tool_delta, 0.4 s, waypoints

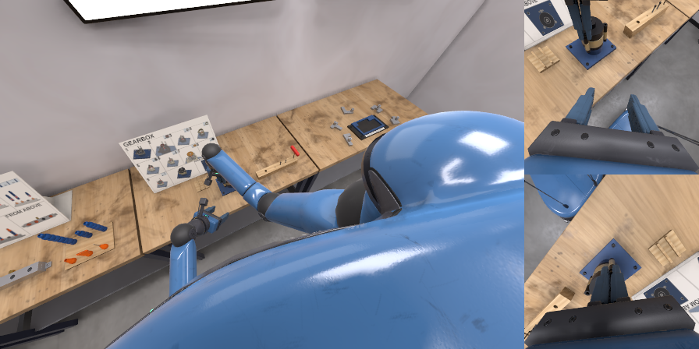R -197 771 423, 0 100 0, -99 0 12, 7. L -187 745 245, 27 76 58, 91 0 -42, 60. Base. Camera 881, 0 86 51, 100 0 0

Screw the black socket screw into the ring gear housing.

R500500499499501611493 L500500500 B500500500
